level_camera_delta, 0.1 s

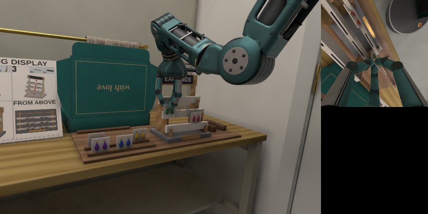R 37 121 683, -1 100 1, -49 0 -87, 1, tips 0 -8 152, 9 5 153, -7 4 153. Base. Camera 254, 1 19 98, 100 -6 0

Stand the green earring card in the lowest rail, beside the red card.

R531508515500500499499t500504498i493495496m506497497 B500500500
